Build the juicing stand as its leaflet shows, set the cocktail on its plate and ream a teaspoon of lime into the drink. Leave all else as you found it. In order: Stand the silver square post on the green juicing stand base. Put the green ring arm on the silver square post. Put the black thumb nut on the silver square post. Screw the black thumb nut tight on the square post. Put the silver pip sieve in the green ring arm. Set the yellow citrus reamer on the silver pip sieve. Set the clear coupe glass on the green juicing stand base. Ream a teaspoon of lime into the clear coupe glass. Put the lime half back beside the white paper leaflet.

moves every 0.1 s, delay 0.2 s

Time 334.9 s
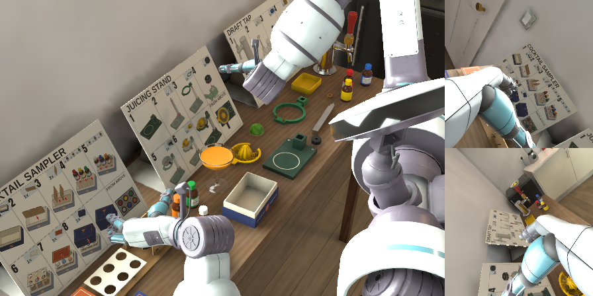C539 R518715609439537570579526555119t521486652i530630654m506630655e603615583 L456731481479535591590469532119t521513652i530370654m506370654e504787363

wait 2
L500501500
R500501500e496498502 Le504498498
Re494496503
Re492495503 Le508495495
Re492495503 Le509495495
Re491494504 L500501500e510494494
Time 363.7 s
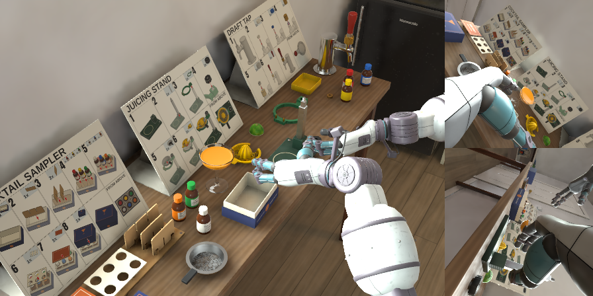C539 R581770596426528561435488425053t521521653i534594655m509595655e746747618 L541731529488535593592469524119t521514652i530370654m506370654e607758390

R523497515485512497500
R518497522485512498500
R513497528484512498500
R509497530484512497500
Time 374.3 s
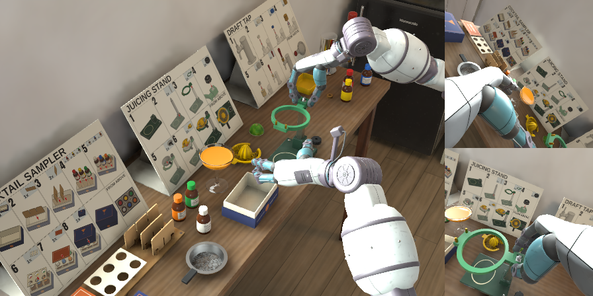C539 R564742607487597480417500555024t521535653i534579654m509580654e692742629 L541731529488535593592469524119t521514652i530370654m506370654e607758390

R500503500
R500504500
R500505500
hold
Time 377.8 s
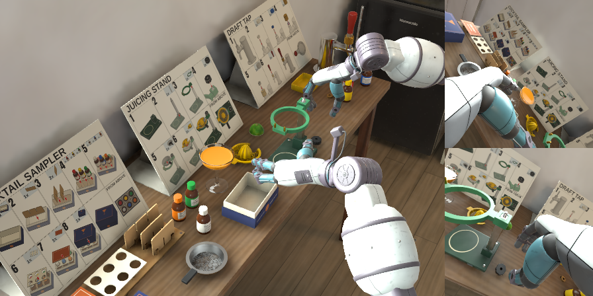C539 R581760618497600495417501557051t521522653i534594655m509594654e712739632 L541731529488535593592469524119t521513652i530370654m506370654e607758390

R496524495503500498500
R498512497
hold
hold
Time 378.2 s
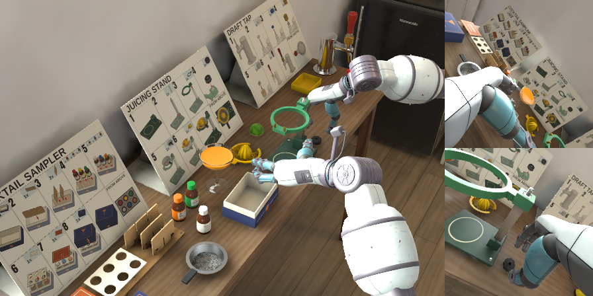C539 R580773616501600500417501556051t521522653i534594655m509594654e711744628 L541731529487535593592469524119t521514652i530370654m506370654e607758390

hold
R500507501
R499515501
R500522501500500501500
R500524501
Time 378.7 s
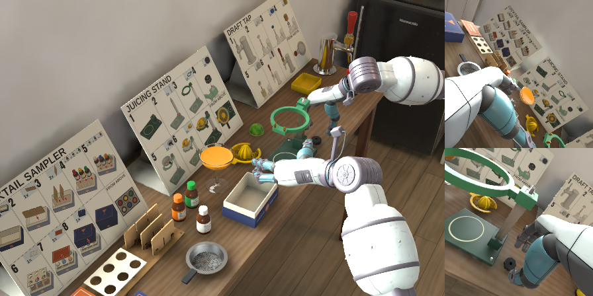C539 R580775616501600500417500556051t521522653i534594655m509594654e711745628 L541731529488535593592469524119t521514652i530370654m506370654e607758390

R500523500
R500517499
R500510499
hold
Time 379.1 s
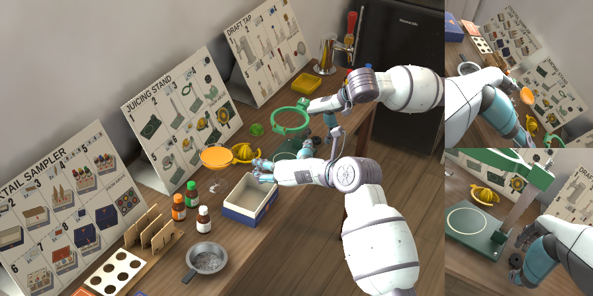C539 R580784616500600500417500556051t521522653i534594655m509594654e713748625 L541731529488535593592469524119t521514652i530370654m506370654e607758390

Ri500501500
hold
Rt500502500i500498500m500499500
Rt500506500i500495500m500495500
Rt500509500i500491500m500492500
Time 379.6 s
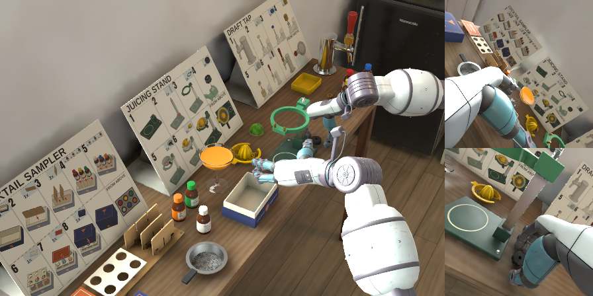C539 R580786616500600500417500556051t521522653i534594654m509594654e714748625 L541731529488535593592469524119t521513652i530370654m506370654e607758390

Rt500511500i500489500m500490500
Rt500510500i500489500m500489500
Rt500507500i500495500m500495500
Rt500502500i500496500m500496500
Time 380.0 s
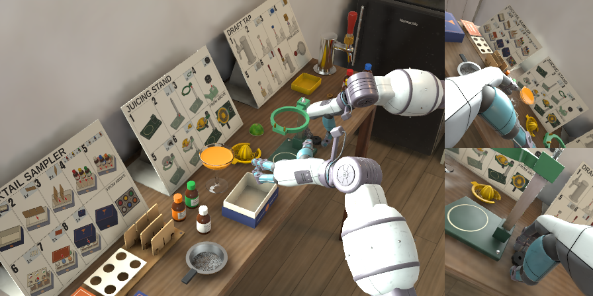C539 R580786616500600500417500556029t521533653i534582655m509583654e714748625 L541731529488535593592469524119t521513652i530370654m506370654e607758390

Rt500502499i499498499m500498499
Rt501511497i499494498m499494498
Rt502519494i498491497m499491496
Rt501515496i499494498m499493497
Rt501511498i499494499m500494498
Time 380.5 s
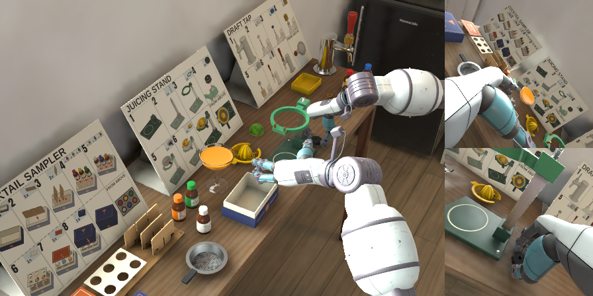C539 R580786616500600500417500556025t522534653i533579654m509581654e714748625 L541731529488535593592469524119t521513652i530370654m506370654e607758390

hold
hold
Rt500510498i500495499
R500499500t500509498i500496499m500495499
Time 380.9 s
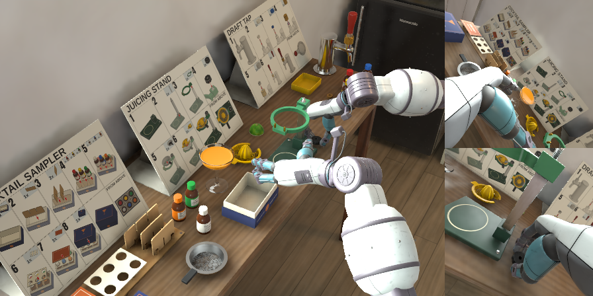C539 R580786616500600500417500556024t522535653i533578654m509581654e714748625 L541731529488535593592469524119t521513652i530370654m506370654e607758390

R501492501t500508498
R501484501500497500500i499497499e501489509
R503476503500492500500t500507498m500496498
R505472505499486500500
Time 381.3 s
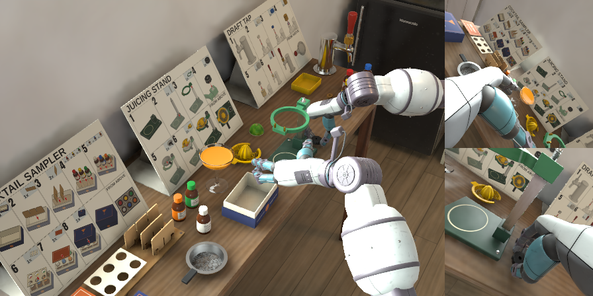C539 R580785616500600500417500556024t521535653i534578655m509581655e714748625 L541731529488535593592469524119t521513652i530370654m506370654e607758390

R505468506499483500500
R505465506499481500500t500509498i500496499m499495498
R504464505499481500500t501511497m499494498
R503464505499481500500t501513497i499495498
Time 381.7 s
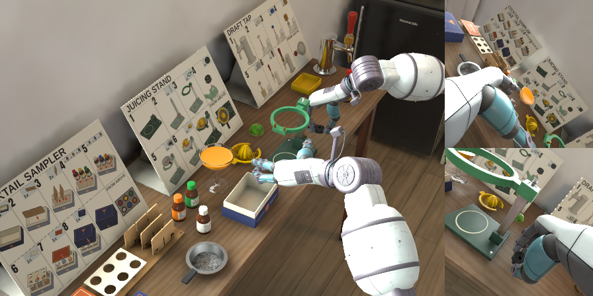C539 R581774618500600500409499541025t521534653i533578654m509581654e717738632 L541731529488535593592469524119t521513652i530370654m506370654e607758390

R502464504499481500500i499494498m500493498
R501463503499480500500
R499464502499480500500t501513497m500492498
R497463500499481500500
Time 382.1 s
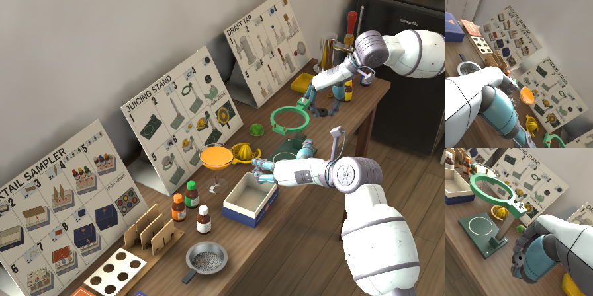C539 R583757620499600500401499511024t521535652i534578654m509581654e719723641 L541731529488535593592469524119t521513652i530370654m506370654e607758390

R494464498499481500500
R491465495499481500500
R487468492499480499500
R484470489499480499500t501512497m500493497
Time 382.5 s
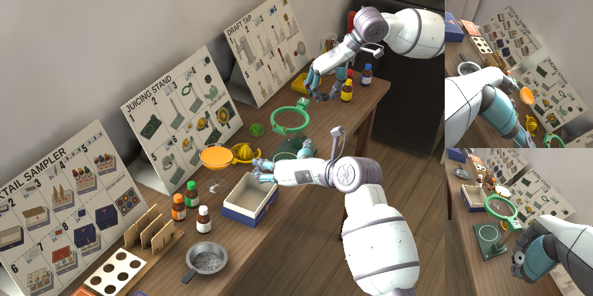C539 R581742619499600500402499483024t521535653i534578654m509580655e713717644 L541731529487535593592469524119t521514652i530370654m506370654e607758390

R479476485499481500500
R476482482500481500500
R475491481500482500500
R476497482500483500500
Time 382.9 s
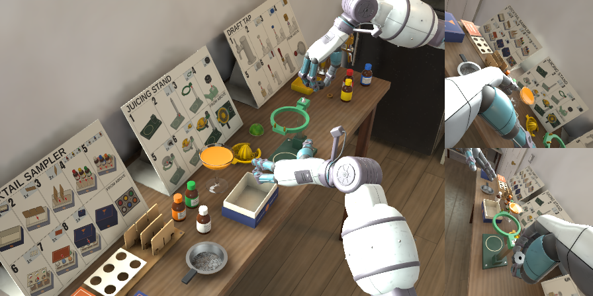C539 R575732615499600499409499459024t521535653i534578654m509580654e701718644 L541731529487535593592469524119t521513652i530370654m506370654e607758390

R482503486499487500500
R488505491500492500500
R495504496500496500500
Rt500510498i499496499m499494498
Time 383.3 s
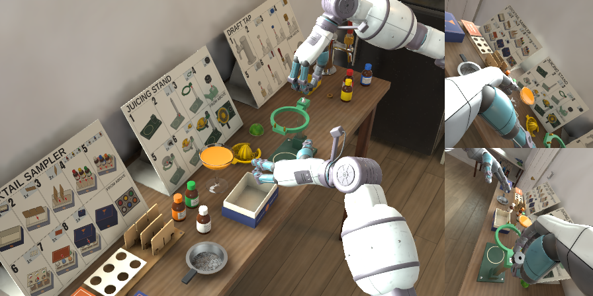C539 R565730607500600499422499437024t521535653i534578654m509580654e684721640 L540731529487535593592469524119t521513652i530370654m506370654e607758390

Rt500508499i499497500m499495499
Rm500495498
Rm500495498
R500501500t500507498i500497499
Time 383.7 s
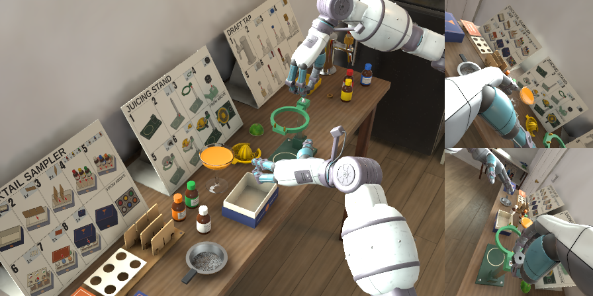C539 R564731606500600499424499435024t521535653i533578654m509580654e683721640 L541731529487535593592469524119t521513652i530370654m506370654e607758390

R501503499t500506498m500496498
R501505499501500500500t500505499i500498500m500496499
R501505500t500506499i500499500
R500505500t500507499i500498500
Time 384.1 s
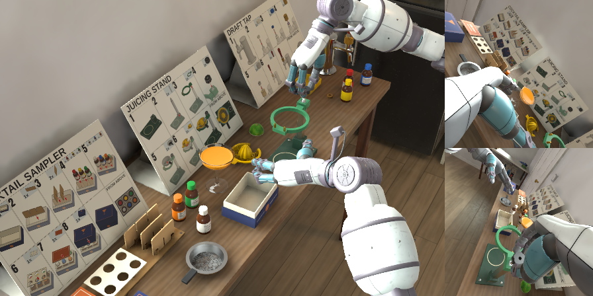C539 R564732606500600499424499435025t521534653i534578654m509580654e684722640 L541731529488535593592469524119t521513652i530370654m506370654e607758390

R500505500i500498499
R499504500
R500503500t500505498
R500503499t500505499
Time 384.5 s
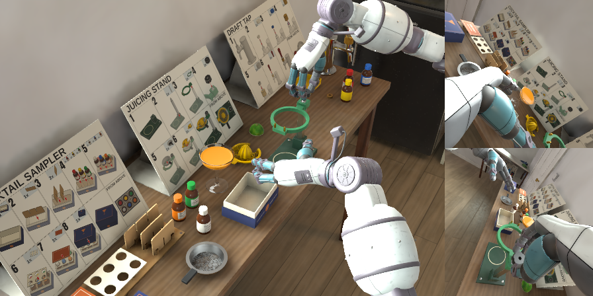C539 R564734606500600500424500435025t521534653i534578655m509581655e684722639 L541731529488535593592469524119t521513652i530370654m506370654e607758390

R500503500i499499500
R500504500t501507499i499498500
R500505500t501508498
R500500500t501509498i500497499m500496498
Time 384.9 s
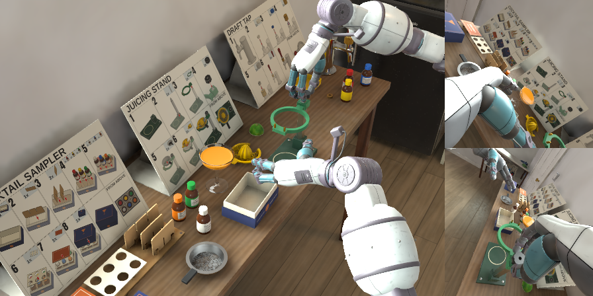C539 R564735606499600500424500435025t521534653i534578654m509580655e684723639 L541731529488535593592469524119t521514652i530370654m506370654e607758390

hold
Rm500495498
hold
hold
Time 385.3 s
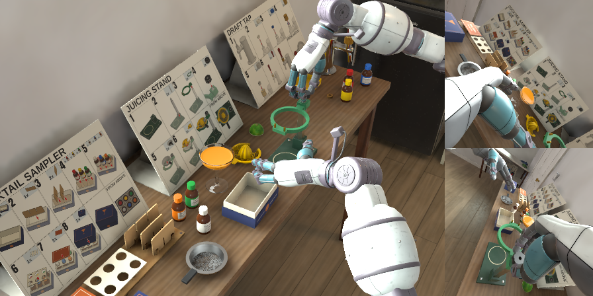C539 R564735606499600500424500435024t521534653i534578654m509580654e684723639 L541731529488535593592469524119t521513652i530370654m506370654e607758390

hold
R500496500
R500493500
R500494500
hold
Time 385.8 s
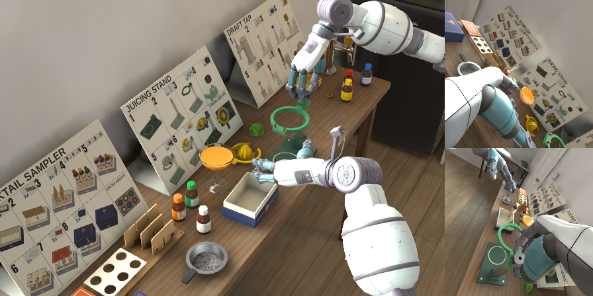C539 R564734606500600500424500435024t521534653i534578654m509580654e684722639 L541731529488535593592469524119t521514652i530370654m506370654e607758390

R500499500
hold
hold
hold
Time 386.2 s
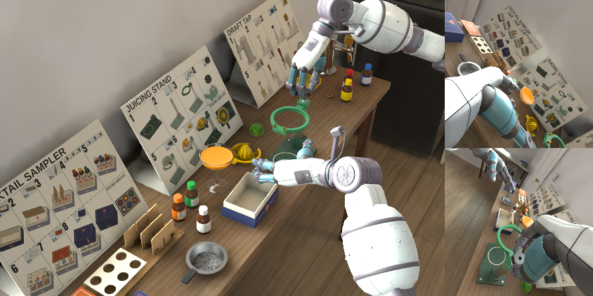C539 R564733606500600500424500435024t521534653i534578654m509580654e684722639 L541731529488535593592469524119t521513652i530370654m506370654e607758390

R499501500
R498503499499499499500
R498503499
R499503500
R500503500
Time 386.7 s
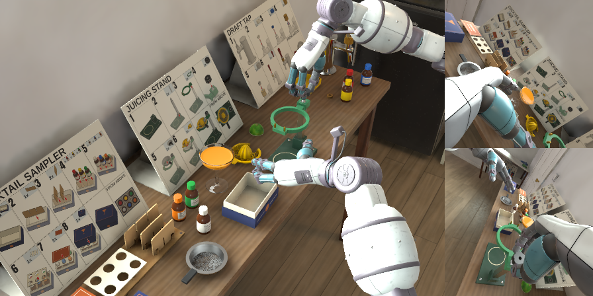C539 R564733606500600500424500435024t521534653i534578654m509580654e683722639 L541731529487535593592469524119t521514652i530370654m506370654e607758390

R501503500
R500503500
R500503500
R500504500
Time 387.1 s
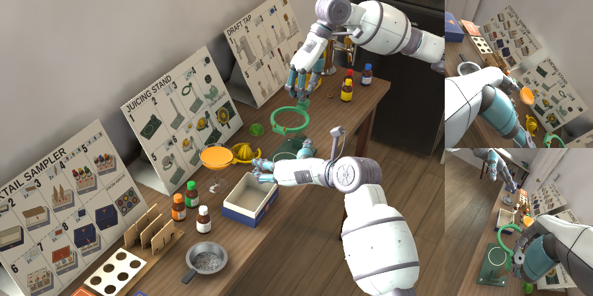C539 R564735606500600499424500435024t521534653i534578654m509580654e683723639 L541731529488535593592469524119t521513652i530370654m506370654e607758390

R500504500
R500503500
R500503500
R500503500
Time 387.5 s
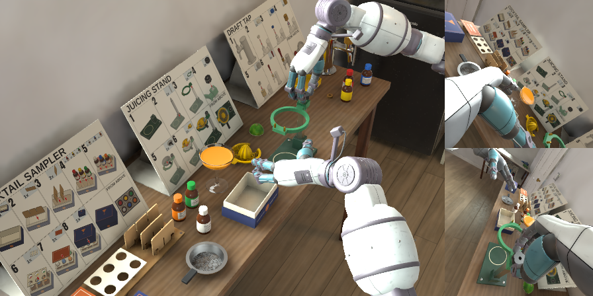C539 R564736606500600499424500435024t521534653i534578654m509580654e684723639 L541731529488535593592469524119t521513652i530370654m506370654e607758390

R500503500
R500503500
R500504500
R500500500
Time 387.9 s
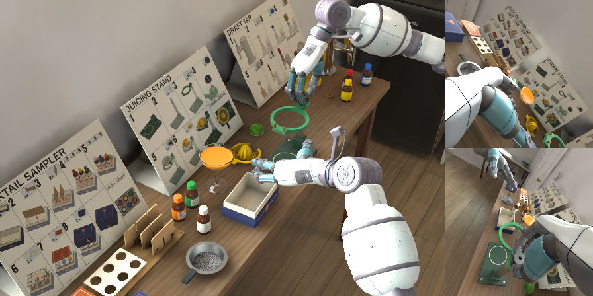C539 R564737606500600499424500435024t521534653i534578654m509580654e684723639 L541731529488535593592469524119t521513652i530370654m506370654e607758390

Rt501510498
hold
hold
hold
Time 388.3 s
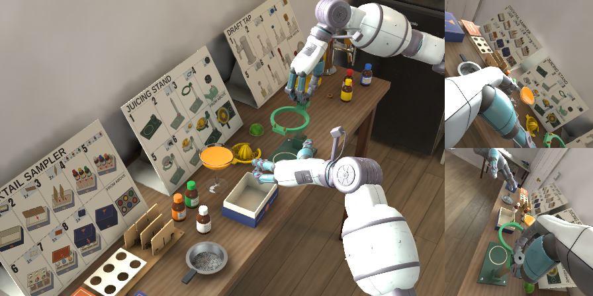C539 R564737606500600499424500435024t521534653i534578654m509580654e684723639 L541731529488535593592469524119t521513652i530370654m506370654e607758390

hold
R499500500500508500500t500508498
R499501500500518500500t501512497i499496499m499494498e510504500
R500501499501531500500t501516496i499494498m499492497e515510498
R501501499501542500500t502517495i499493498m499491497
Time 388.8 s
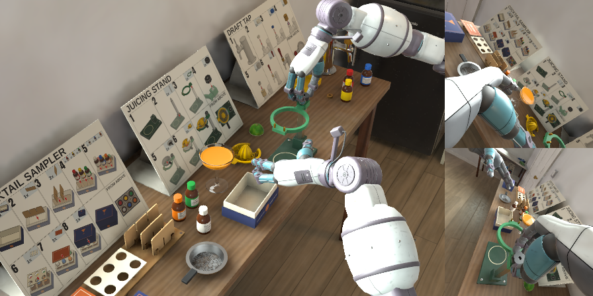C539 R564737606501600499419500441024t521534653i534578654m509580654e685723639 L541731529488535593592469524119t521513652i530370654m506370654e607758390

R500501499501548501500t502519495i499492498m500490497e510511496
R500501500501549501500t503522493i498491497m500489496
R499501499501551501500t503521494
R499501499502553500500t502520494m499489496
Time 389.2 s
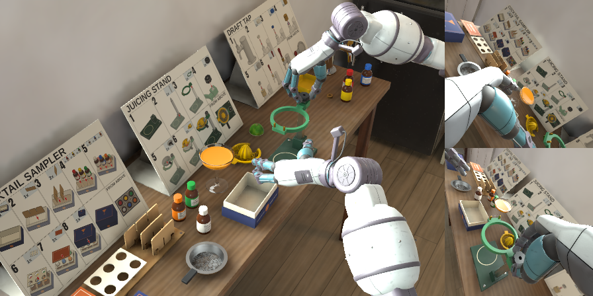C539 R564737606501600499400501497023t521535653i534577654m509580654e689727638 L541731529488535593592469524119t521513652i530370654m506370654e607758390

R499501499502546500500t501510498i500496499m499495498
R499500499502533500500t500499500i501500500m500500501
Ri500501500m500501500
R501501500501496499500i500501500
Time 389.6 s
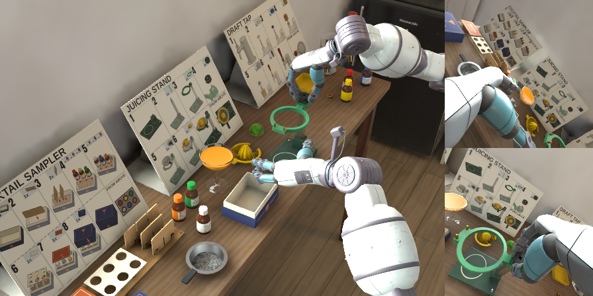C539 R564737606499600499421500561023t521535653i534577654m509581654e681733632 L541731529487535593592469524119t521513652i530370654m506370654e607758390

R501501501500477499500t501500500i500501500m500501500
R501501501500461499500t500499500i500502500m500502500
R501501501499452500500t499495500i500506500m501506500
R501500501498450501500t499493500i499510500m500507500
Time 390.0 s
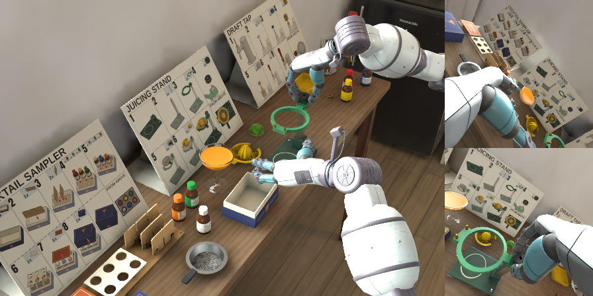C539 R564737606501600500413500549027t522533653i534579654m509582654e681733632 L541731529488535593592469524119t521513652i530370654m506370654e607758390

R500499501498450501500m500504500
R500499501498450500500t501500500i500501500m499500500
R499498501498450500500t501506500i500494500m500495500
R499499501497450500500t501510500i500490500m500492500e476497496
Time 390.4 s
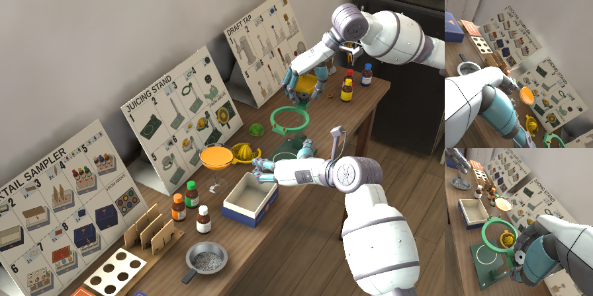C539 R564738606501600501404501471041t521527653i534588654m509588654e689725639 L541731529487535593592469524119t521514652i530370654m506370654e607758390

R499499500497457500500t500510500i500494500m500490500
R499499500498468500500t500504499i500499499m500498499
R499499500499486500500t500511497i499497499m500497498
R500499500500505500500t501519494i499492498m500493496
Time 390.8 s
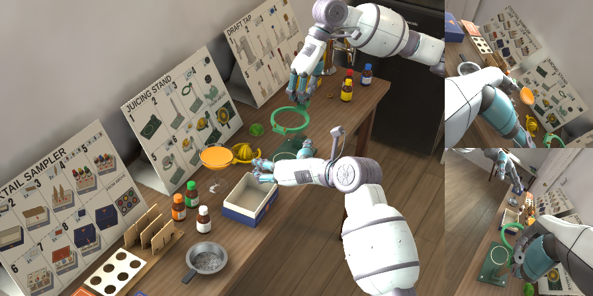C539 R564737606500600500438500421026t522535653i534581654m509581655e680724637 L541731529487535593592469524119t521513652i530370654m506370654e607758390

R501499499500523499500t501520494i499492498m499492497
R500500499500538499500t502521494i499490497m499489496
R500500499501546500500
R500500499501548501500
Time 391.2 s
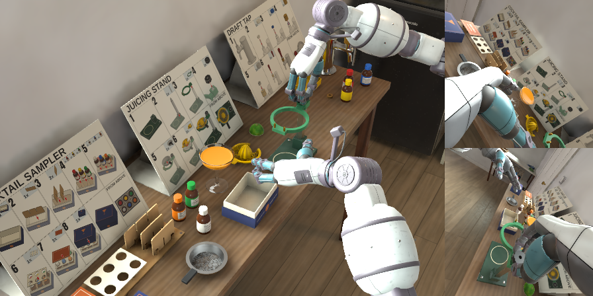C539 R564737606501600499419501441023t521537652i534579654m508581654e685724639 L541731529488535593592469524119t521513652i530370654m506370654e607758390

R500500499501548501500e510509498
R500500499501549501500
R499500499502550501500
R499500500502550500500
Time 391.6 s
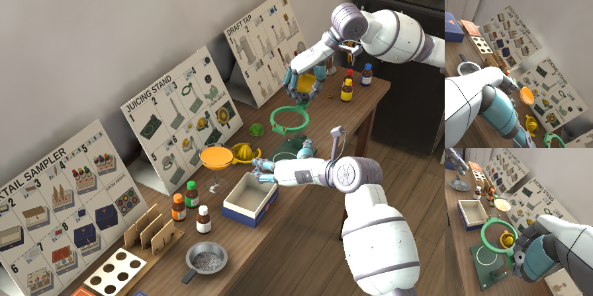C539 R564737606501600499400501498023t521537652i534579654m508581654e690725639 L541731529488535593592469524119t521513652i530370654m506370654e607758390

R499500500502544500500t501511498i499496499m500495499
R500499499502533500500t500501500i500499500m500499500
Rt500499500i500501500m500501500
R500500500501497499500
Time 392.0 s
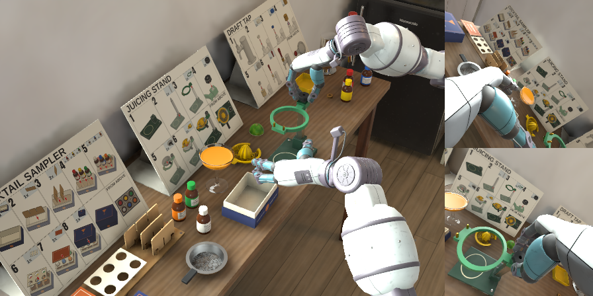C539 R564737606499600499423500564024t521536653i534579654m508582654e679733632 L541731529487535593592469524119t521513652i530370654m506370654e607758390

R500501501500479499500t501500500i500501500m500501500
R501501501500463499500t501500500i500502500m500501500
R501500501499453500500t500496500i500505500m500505500
R501500501499450500500
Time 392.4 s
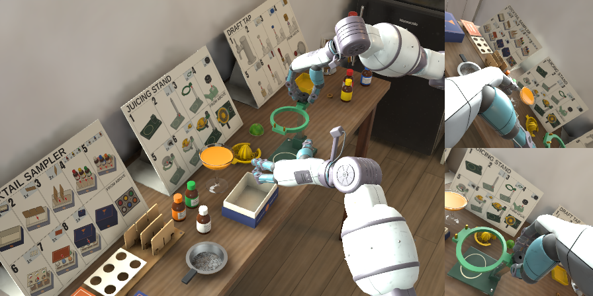C539 R564737606501600500414501550027t522534653i534581654m508583654e681732633 L541731529488535593592469524119t521514652i530370654m506370654e607758390

R500500501498451501500t499496499m500502500
R499499501498452501500t500498500
R499499501497452500500t500504501i500499501m501497501
R500499501498451499500t500507501i500495501m501494501
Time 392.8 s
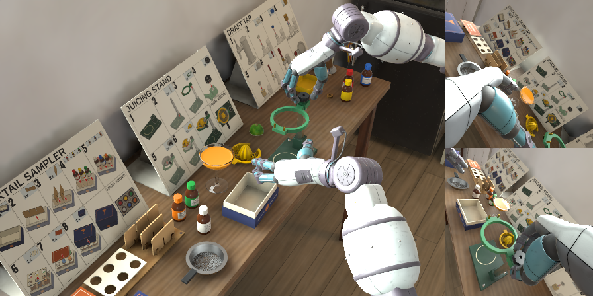C539 R564737606500600501404501474036t521530652i534585654m508587654e690724640 L541731529487535593592469524119t521514652i530370654m506370654e607758390

R500499500498455500500t500505500i500491500m500495500
R499499500498465500500t500505500i500494500m500494500
R499500500499482500500t500503499i499498499m500497499
R500499500499501499500t501513497i499497499m500495498
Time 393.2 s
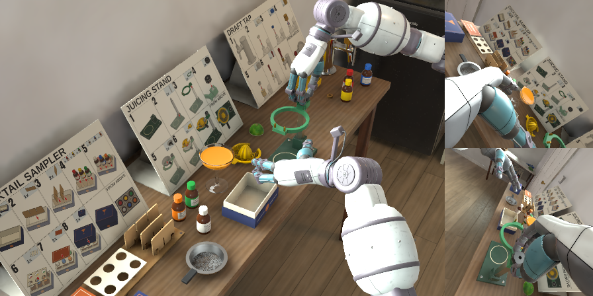C539 R564737606500600500433500426026t522534654i534580655m509582655e683722639 L541731529487535593592469524119t521514652i530370654m506370654e607758390

R501500499500519499500t501521494i498492497m499491496
R501500499500535500500t501522493
R501500499501545501500t502521494i499491497m500490496e528504504
R500500499501548501500t502520494
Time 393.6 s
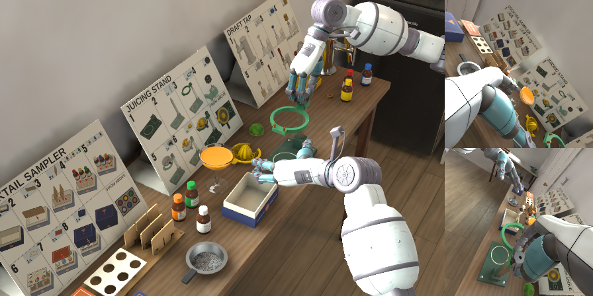C539 R564737606501600500426501432023t521536653i534579654m509581655e682722639 L541731529488535593592469524119t521514652i530370654m506370654e607758390

R500500499501548501500
R499500500501549501500
R499500500501550501500
R500500499501550500500
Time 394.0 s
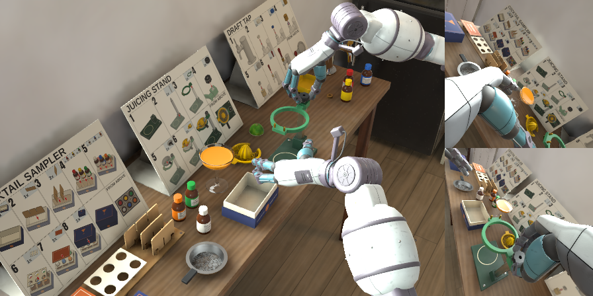C539 R564737606501600500400501495023t521537653i534579654m509581654e691724640 L541731529488535593592469524119t521513652i530370654m506370654e607758390

R500500499502546500500t501512497i499495499m499494498
R499500499502535500500t500502500i500499500m500499500
R499499499502520500500t500499500i500501500m500501500
R500500500501501499500
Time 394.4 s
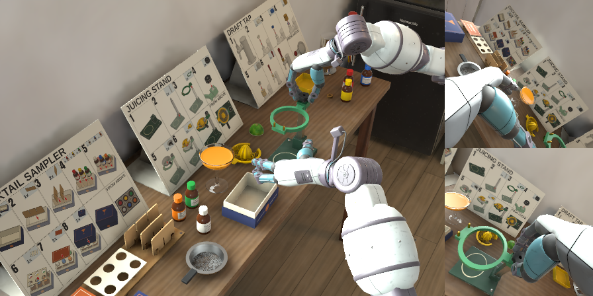C539 R564737606500600499419500559023t521536653i534579654m509581655e683730635 L541731529487535593592469524119t521513652i530370654m506370654e607758390

R501501501501483499500t501500500i500501500m500501500
R501501501500466499500t501500500i500501500m500501500
R501500500499455500500t500496500i500504500m500504500
R501500501498450500500t500493500i500507500m500507500
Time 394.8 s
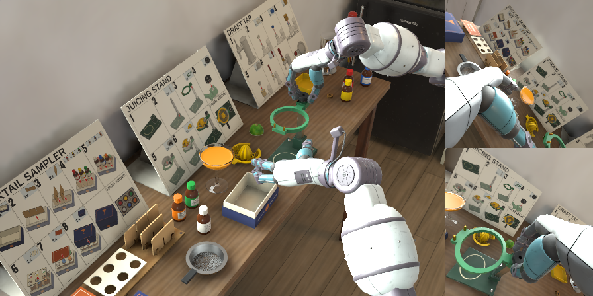C539 R564737606500600501415500553027t521534653i535581654m509582655e681730634 L541731529488535593592469524119t521514652i530370654m506370654e607758390

R500499501498450500500i499506500m500505499
R500499501498451501500t500497500i499503500m500502500
R499499501498452501500t500505500i499497500m500496500
R499499501498453500500t500507500i500493500m500492500
